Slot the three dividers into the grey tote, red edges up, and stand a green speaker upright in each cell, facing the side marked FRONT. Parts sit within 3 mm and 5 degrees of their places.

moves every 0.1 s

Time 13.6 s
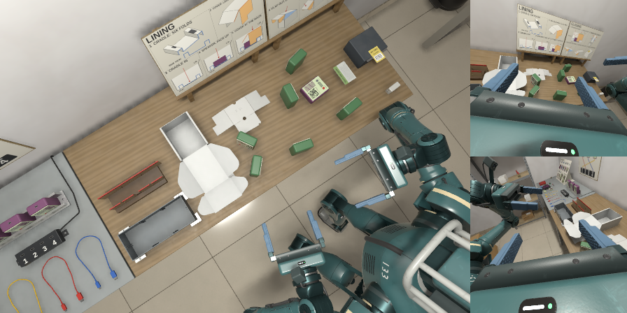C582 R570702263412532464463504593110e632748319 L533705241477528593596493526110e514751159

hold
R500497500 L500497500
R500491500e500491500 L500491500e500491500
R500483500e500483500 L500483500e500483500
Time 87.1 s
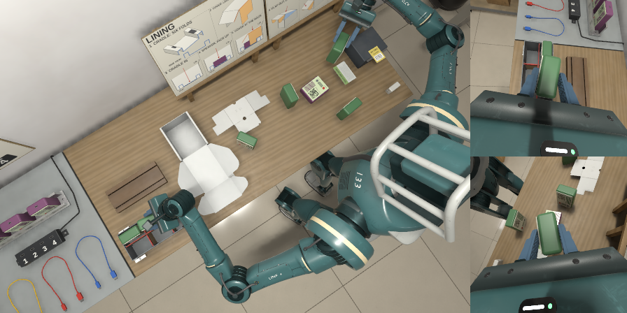C582 R595759390469573440412500547037e670734378 L427762236438573473460500592037e499743191

L493510494500488500500e494495510
L498506498500493500500
hold
hold
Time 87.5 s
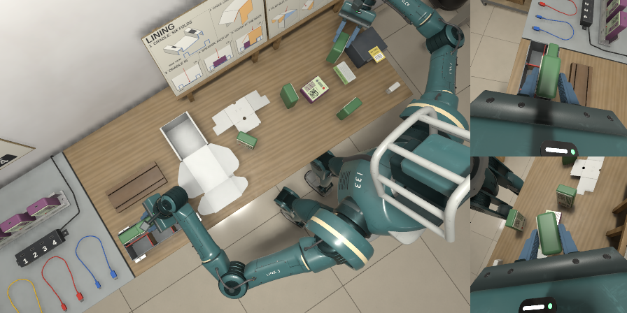C582 R595759390469573440412500547037e670734378 L424766234443573464446500584037e498742194

hold
B496502499
B486506498
L501499498 B475510498
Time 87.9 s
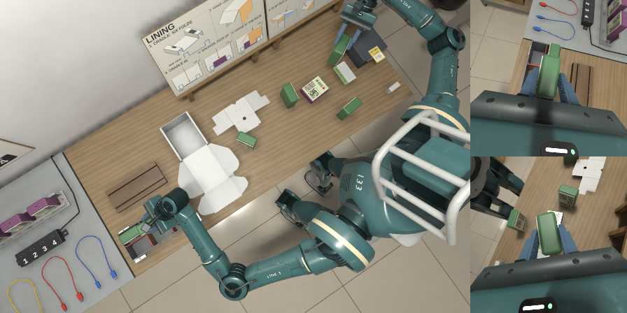C582 R597760387469573440412501547037e671734375 L425766232443573464447500585037e499742192

R501498498500500501500 B472512498
B480508498
hold
L499500504499500500500
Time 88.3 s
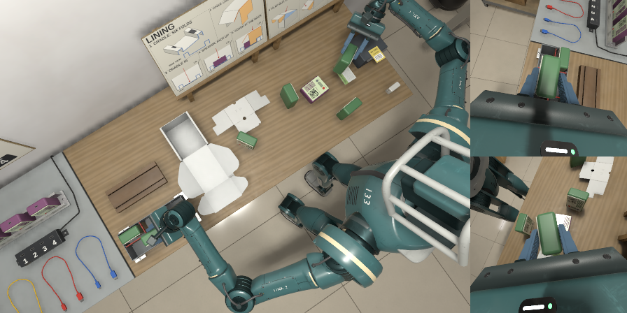C582 R601759379468573440412500547037e676734367 L429766225442573464447500585037e502742184

hold
hold
hold
hold
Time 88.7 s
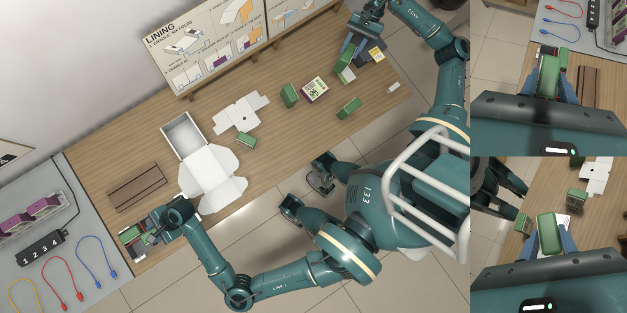C582 R600759380468573440412500547037e676734367 L429766225442573464447500585037e502742185

hold
L491500493e499495498
L481500486e498490497
L472500480
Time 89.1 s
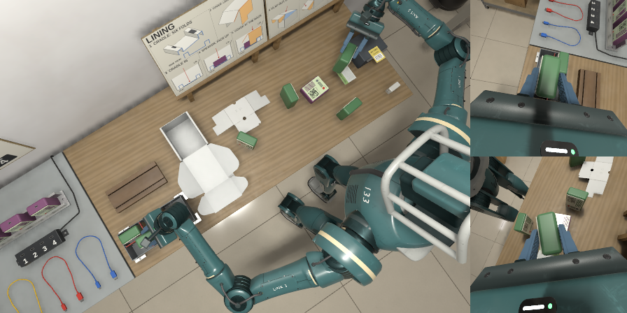C582 R600759380468573440412500547037e676734367 L423766221442573464447500585037e502740184

L469500479501500501500
L468500477
L470502479
L478512485
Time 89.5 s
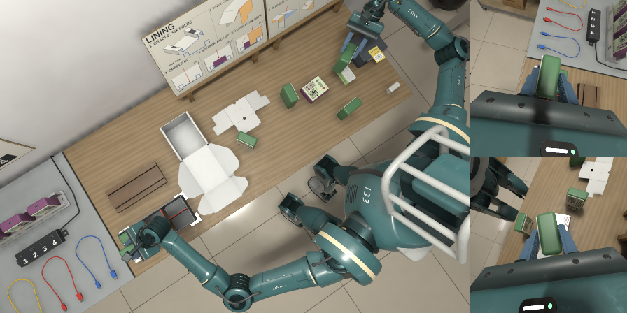C582 R600759380468573440412500547037e676734367 L411767213442573464447499585037e501738186

L487523492
L495530497
L499534499
L500535500
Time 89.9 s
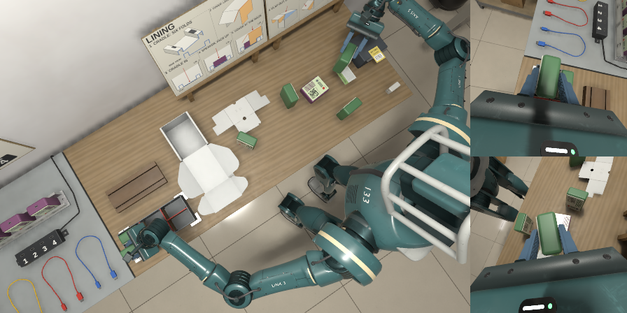C582 R600759380468573440412500547037e676734367 L408779211442573464447499585037e501742187

L500534500
L501529500
L501522501
L501511501
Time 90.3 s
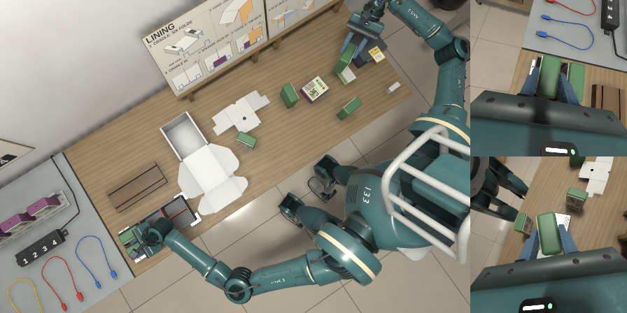C582 R600759380468573440412500547037e676734367 L408792211442573464447499585037e502746189

L500502500
hold
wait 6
L501500500
L501502499
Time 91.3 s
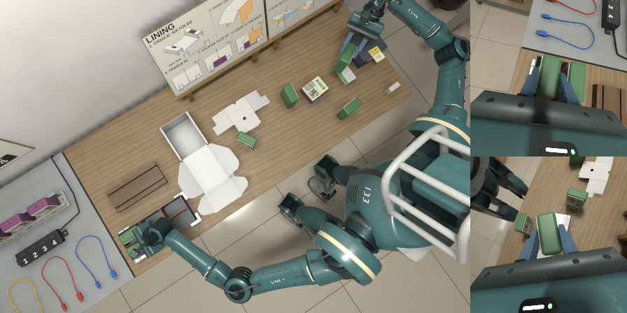C582 R600759380468573440412500547037e676734367 L408793211442573464447499585037e502746189

L501502499500499501500
L500502499500499501510
L500501500500500500506
hold
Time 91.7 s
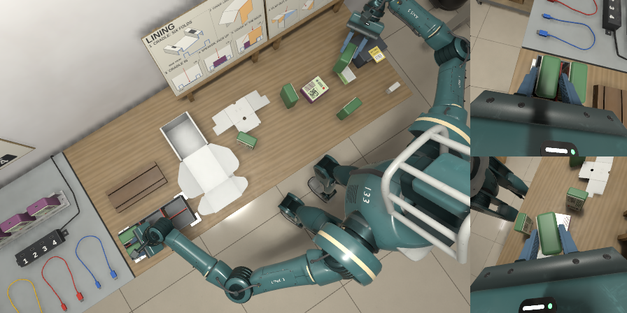C582 R600759380468573440412500547037e676734367 L408793211441573464446499584043e502747189

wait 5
L500501500
hold
hold
hold
L500493500
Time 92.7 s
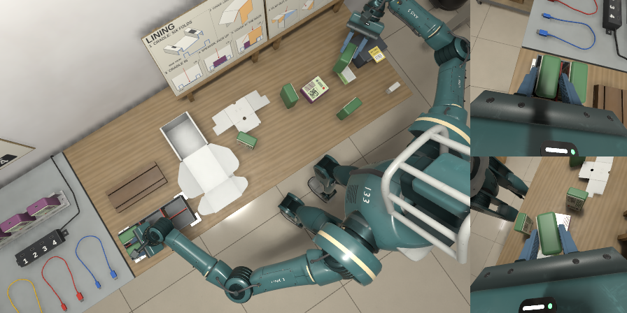C582 R600759380468573440412500547037e676734367 L408794211442573464446499584043e502747189

L500485500
L500476500
L502472502500501500521
L513476513500505500500
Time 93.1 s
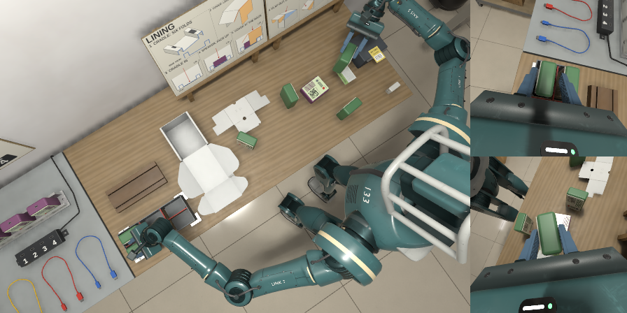C582 R600759380468573440412500547037e676734367 L408785211441573465447499585046e502744187

L526485526500509500500
L534491534500511500500
L537494537500512500500
L539497539500513499500
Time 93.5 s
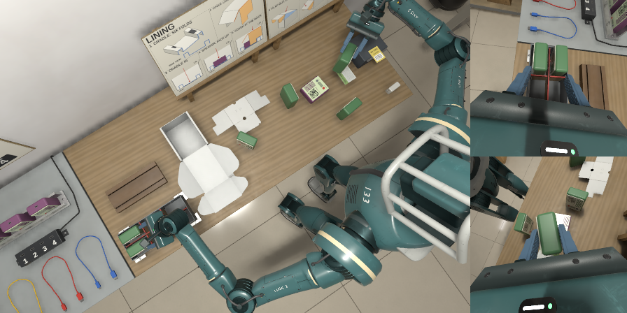C582 R600759380468573440412500547037e676734367 L421779224436572474461499592064e504742181

L539498539500513499500
L539497539500513499500
L539497539500513500500
L539497539500513500500
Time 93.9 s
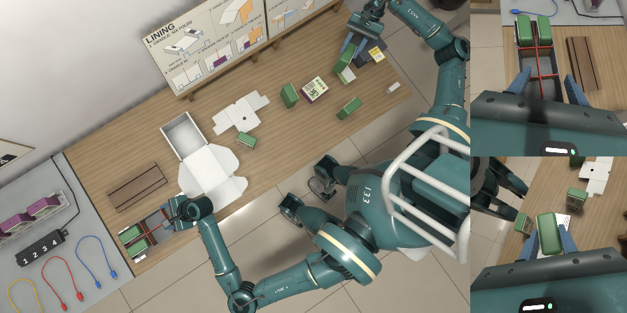C582 R600759380468573440412500547037e676734367 L438778241432572486479499598064e505743180

L539497540500514499500
L539497540500514499500
L539497540500513500500
L540498540500513500500
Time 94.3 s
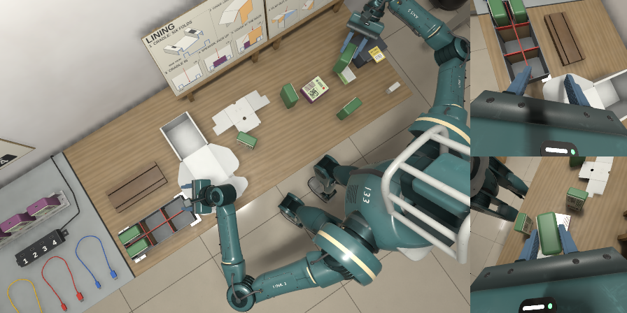C582 R600759380468573440412500547037e676734367 L455777258431573500499499600064e504747184

L540498540500513500500
L540500539500513499500e497510523
L540500539500513499500e497509525
L539500539500513500500e496505527
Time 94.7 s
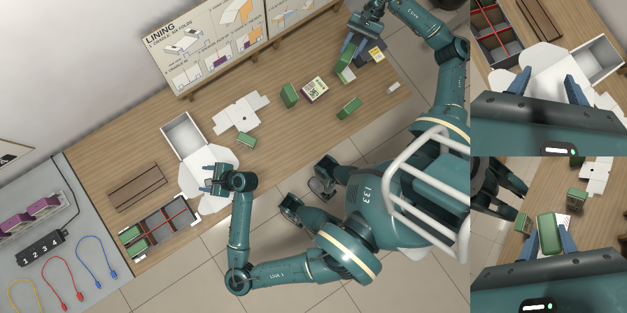C582 R600759380468573440412500547037e676734367 L472776275433573513518500598064e503751194

L540500540500514500500e494501529
L540500539500514500500e492494530
L540500539500513500500e491488532
L541499539500513499500e493488534
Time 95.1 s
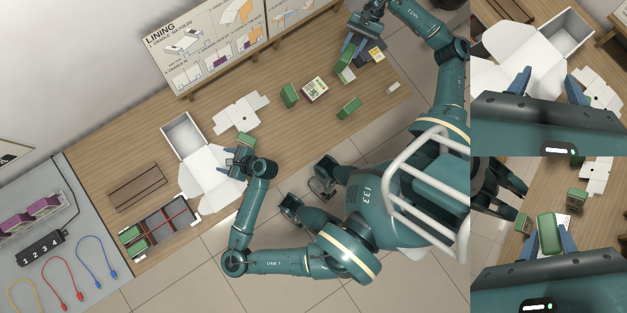C582 R600759380468573440412500547037e676734367 L487776290436573525536500593064e500749208

L541500539500513499500e496489537
L541500538500513500500e498489538
L540500539500513500500e502493539
L541501539500514499500e506498538
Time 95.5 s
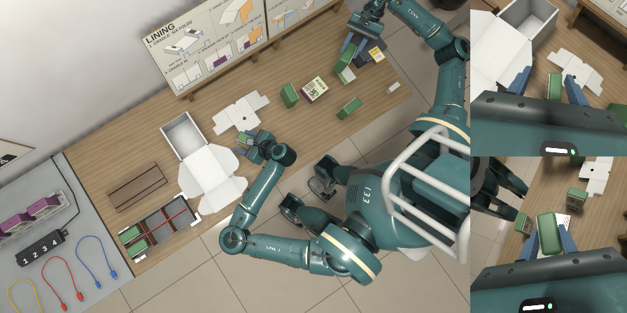C582 R600759380468573440412500547037e676734367 L505776306442573536553500585064e499745225

L541502538500514499500e507493538
L542503538501514500500e509493537
L541504539501513500500e513498537
L541506538500513500500
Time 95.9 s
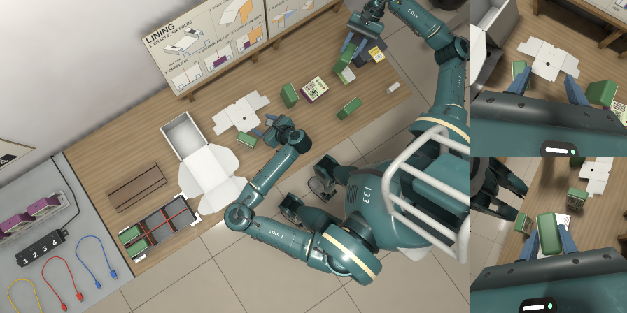C582 R600759380468573440412500547037e676734367 L523777323450573547569500572064e504744241

L541506537500513500500
L542507538500514500500
L542507537500514500500
L541507536500513499500
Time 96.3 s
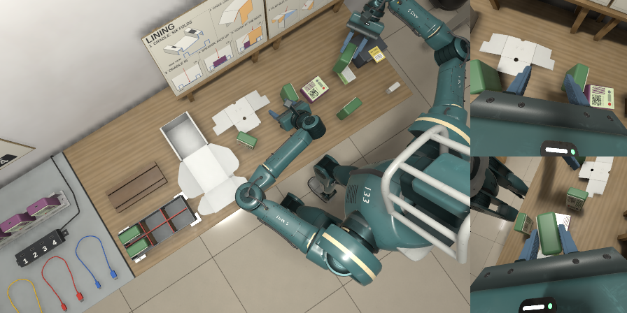C582 R600759380468573440412500547037e676734367 L543781341462573556583501556064e513745256

L539507534500512499500
L530506527500510500500
L521504519501508500500
L510502510
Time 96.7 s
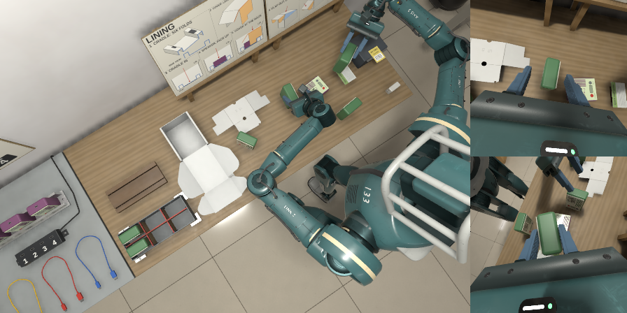C582 R600759380468573440412500547037e676734367 L556783353471573562590500543064e521746265

L503500503
hold
hold
L498508504
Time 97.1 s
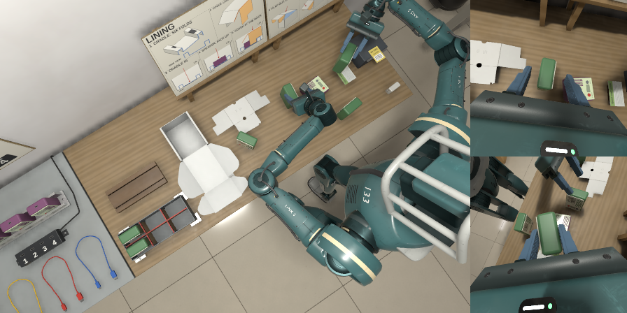C582 R600759380468573440412500547037e676734367 L557783354471573562591500542064e521746265

L496516508
L496521508
L497521507
L498519504
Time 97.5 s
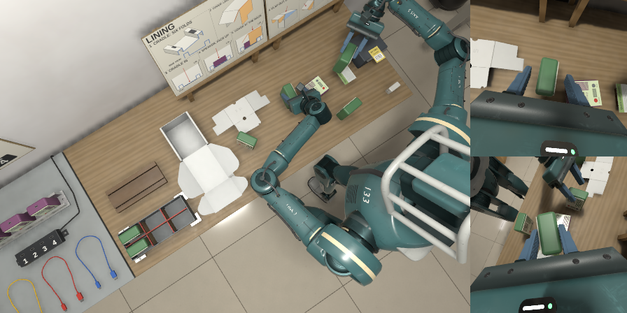C582 R600759380468573440412500547037e676734367 L555792358471573562591500542064e523749266

L499515503
L500508501
L500502500e500498501
Le499497501
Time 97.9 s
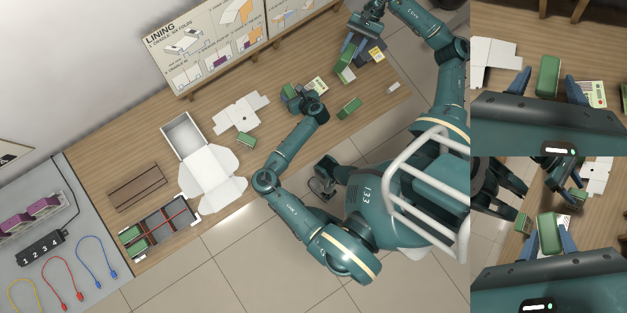C582 R600759380468573440412500547037e676734367 L555795358471573562591500542064e524751266

hold
L500500500500499500460
L500500500500499500460
L500500500500500500460
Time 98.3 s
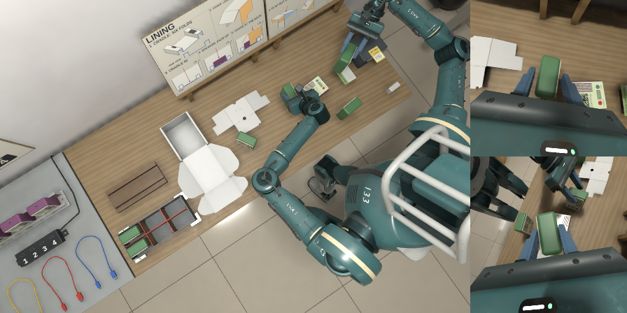C582 R600759380468573440412500547037e676735367 L555795358471573562590500543050e524750266

L500500500500500500460
L500500500500500500460
hold
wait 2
L500492500
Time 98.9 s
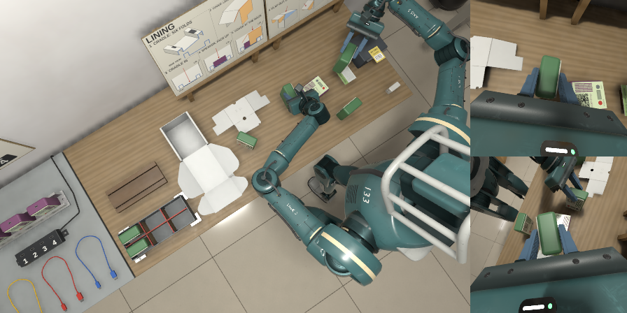C582 R600759380468573440412500547037e676734367 L555795358471573562590500543037e524750266

L500484500
L500473500
R499499498 L499466498501501500500
R493499490 L491464489501504500500
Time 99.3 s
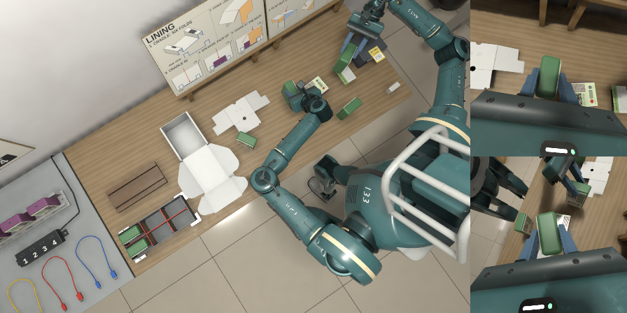C582 R600759380468573440412500547037e676735367 L555787358471573562591500542037e522746266

R485499479 L482467478500509500500
R476498468 L476469470500512500500
R470498460 L474469467500513500500
R469498458 L474471467500513500500e467480457
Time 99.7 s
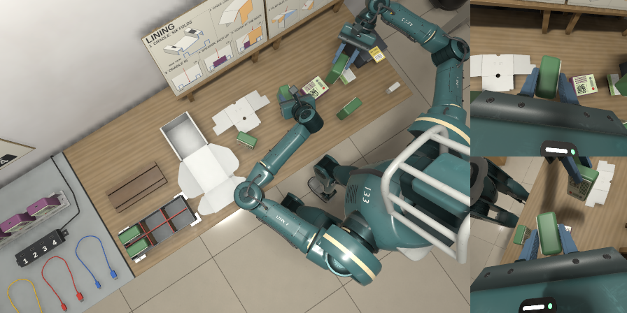C582 R593759370468573440412500547037e674736368 L548773348480573566596500530037e508739253

R469498457 L473472465500513500500
R468498457 L472476463500514500500
R468498457 L470481461500514500500
R468498457 L469487460500514500500
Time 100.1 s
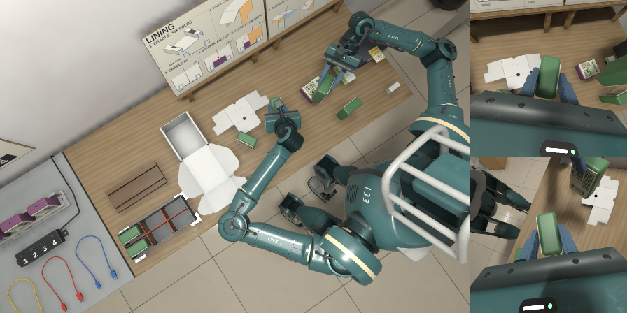C582 R577759349468573440412500547037e665740369 L535761331495573568600500508037e497732231

R469498457 L468491459500514500500
R469498457 L468495459500514500500
R469498458500500500500 L469498459500514499500
R469498458 L469500458500513499500
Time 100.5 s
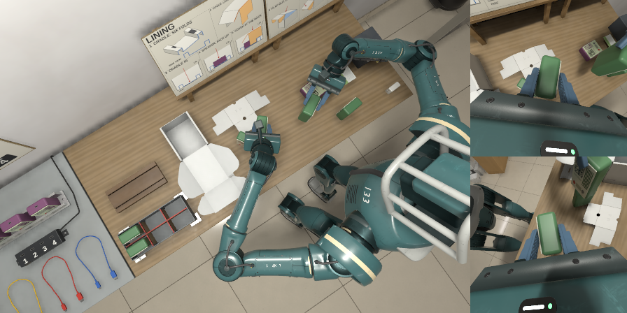C582 R563758330468573440412500547037e651744369 L521759313510573568599500487037e495730205

R468498458 L468500458500513500500
R468498457 L468500457500514500500
R469498458 L468499458500514500500
R469498458 L469499458500513500500
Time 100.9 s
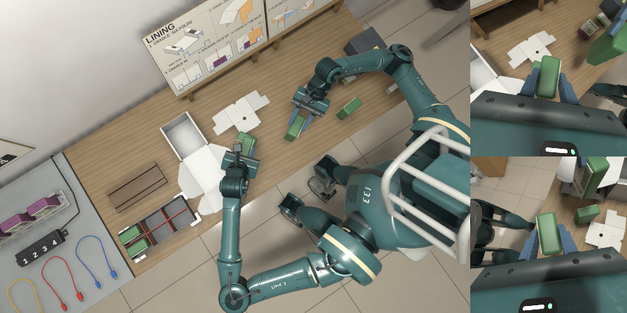C582 R549758312468573440412500547037e633746367 L508759295523573565595499467037e499728185

R469498458 L471500461500513500500e510494474
R469498458 L476500468500511501500e507494483
R470498461e460494484 L484500478500507501500e505496491
R476498469 L492500489500503500500
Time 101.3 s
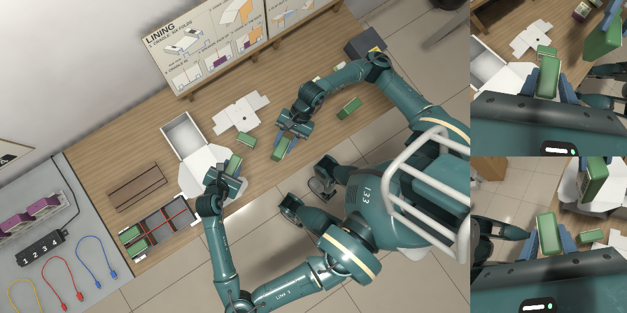C582 R536757294468573440412500547037e615745360 L498759282532573560589500454037e502726177

R484498480 L498499497500501500500
R493499490
R498499498
R500499500500500500500 L500500500
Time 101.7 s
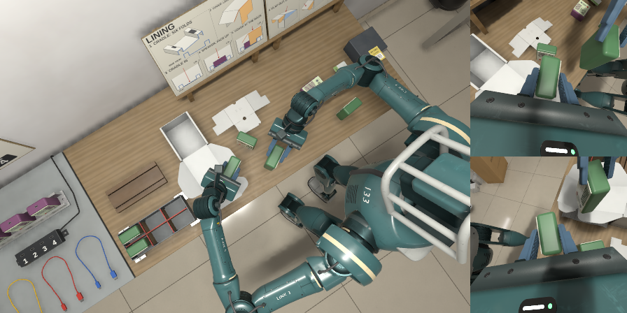C582 R532757288468573440412500547037e609744357 L497759281532573560588500453037e502726177

hold
hold
B500501499
B500503498
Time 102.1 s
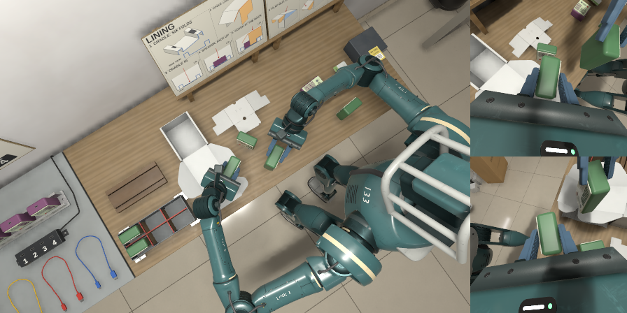C582 R532757288468573440412500547037e609744357 L497759281532573560588500453037e502726177

B500506497
B500508496
B500511495
B500513494
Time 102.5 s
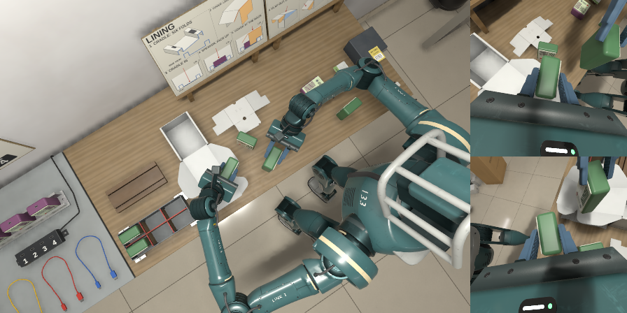C582 R529757287467573440413500548037e608744355 L495759280533573560587500451037e499726176

B500515493
B500517492
B500519490
B500521489
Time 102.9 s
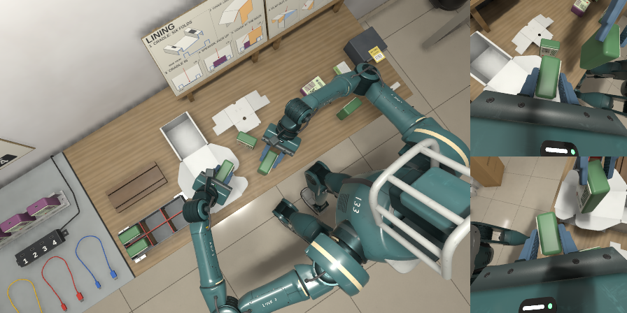C582 R525757283465573441414500551037e606744350 L490759278535573559586500449037e492726174

B500523488
B500526488
B500527487
B500529486
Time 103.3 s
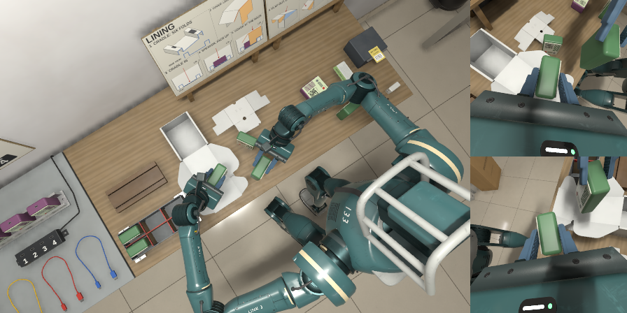C582 R520757279464573443416500554037e602744343 L485759275537573557584500446037e482726171

B501531485
B501533484
B500533483
B500534482
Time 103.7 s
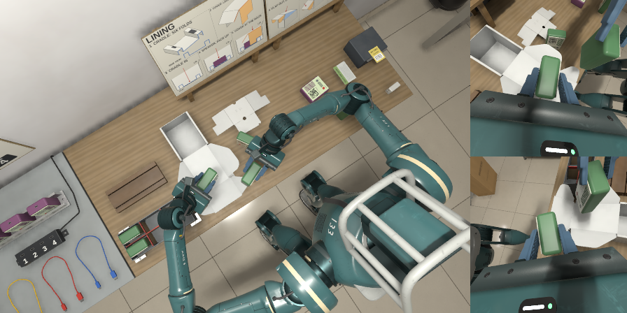C582 R512757274461573444418500557037e597744334 L477759271539573556582500442037e469726167

B500536482
B500537482
B501538482
B501539481
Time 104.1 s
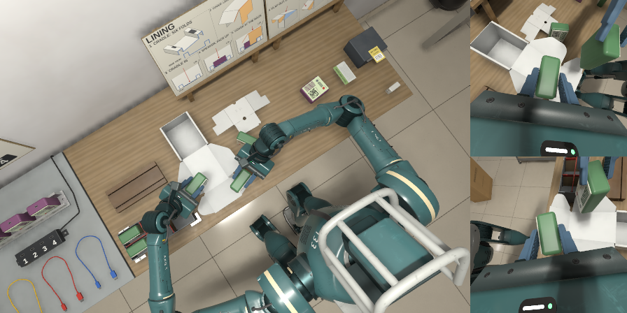C582 R502757268457573447422500562037e591744323 L466759267543573553578500438037e454726164

B501540480
B500540480
B500541480
B500541480
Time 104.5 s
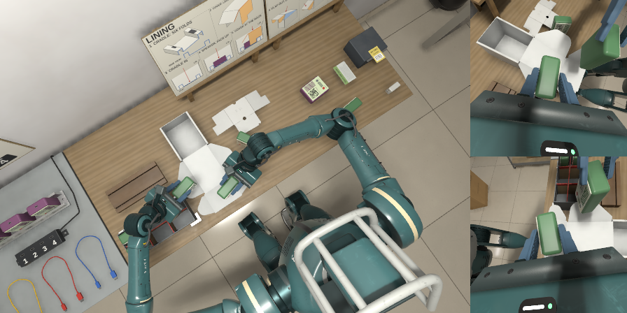C582 R491757263454573449426500567037e584744312 L456759264546573550574500433037e438726162

B501541479
B501541479
B500541480
B500540480
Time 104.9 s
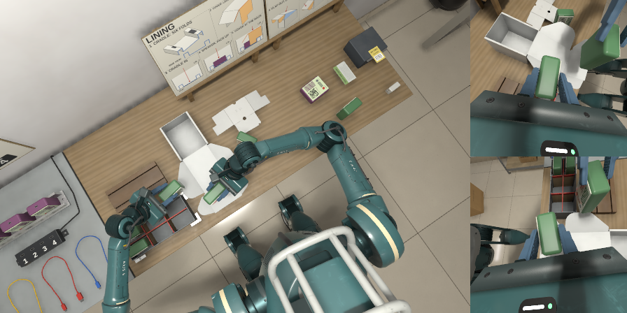C582 R481757259452573452430500571037e575744302 L446759262549573548570500429037e420726161

B500539481
B501539480
B501539481
B501538481
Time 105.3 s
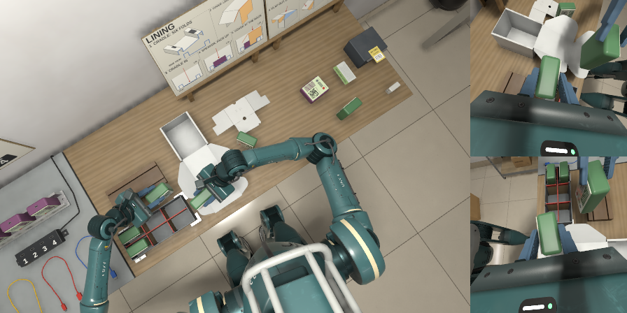C582 R470757255449573455434500575037e567744292 L436759260551573545566500425037e404726160

B500537482
B500536482
B500534483
B500533483
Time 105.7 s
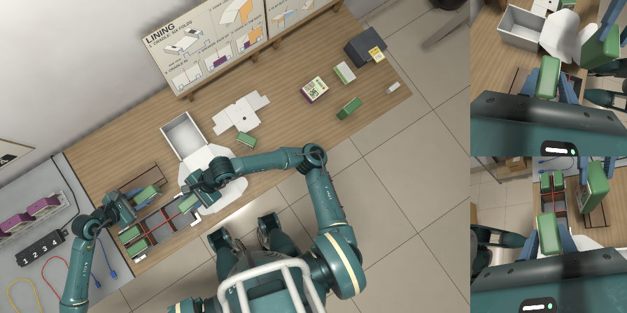C582 R459757251446573458438500579037e559744284 L425759258554573542562500421037e389726161

B500531485
B500531485
B500529486
B500526487
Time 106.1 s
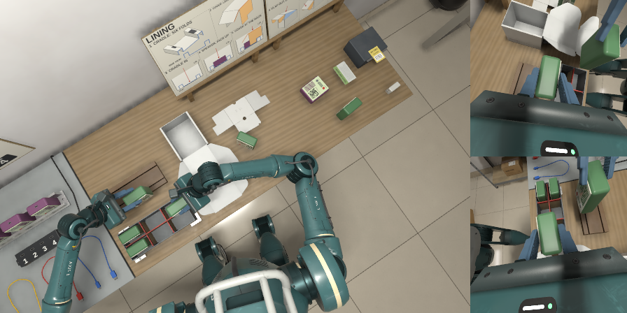C582 R450757249445573460442500581037e552744277 L416759258556573539558500419037e376726162

B501524488
B501523488
B500521490
B499518491
